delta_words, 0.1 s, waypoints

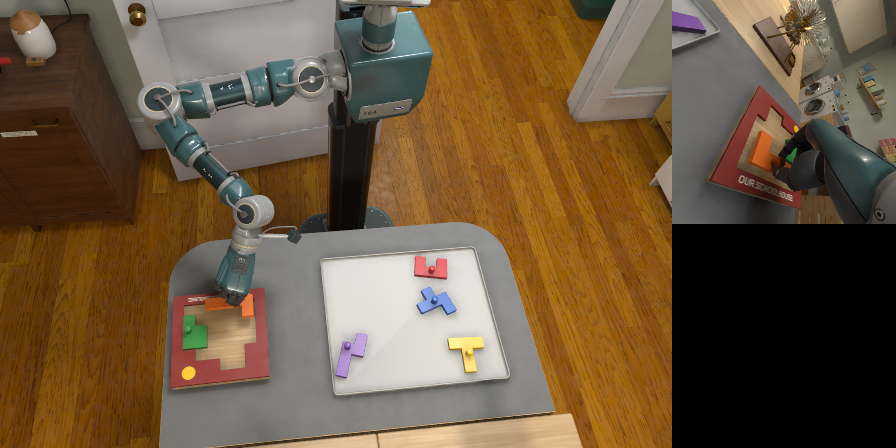R -207 1177 540, -32 95 -5, -5 -7 -100, 2, tips 15 36 125, 16 62 126, 7 44 68, -10 41 60, -22 40 55. Base. Camera 1260, 2 85 53, 100 -3 0

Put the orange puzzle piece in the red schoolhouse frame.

R down 13 away 1 tipaway 0 close 2t501506499i501495499m500500500r500500500l500500500 B500500500
